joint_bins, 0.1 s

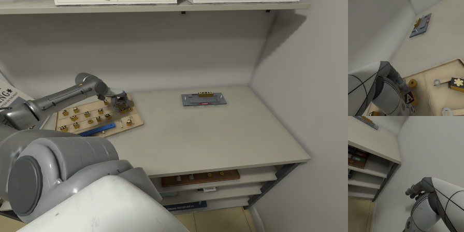R joints 9 37 9 143 52 -104 12, 468 -332 912, 0 0 -100, 91 42 0, 104, tips 9 -10 133, 25 112 135, 6 113 135, -11 113 131. L joints -48 64 39 106 81 -49 -9, 294 742 836, 0 0 -100, -99 -12 -1, 18, tips 15 -26 134, 16 -75 135, 7 -47 80, -11 -44 71. Torso joints 670. Base. Head 50 43. Camera 105 65 1374, 47 56 -68, 77 -64 0

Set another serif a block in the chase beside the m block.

128 128 128 128 128 128 128 255 128 128 128 128 128 128 128 128 128 128 128 128 129 128 127 127 128 128 128 45 128 128 128 128 128 128 128 128 128 128 128 128 128 128 128 128 128 128
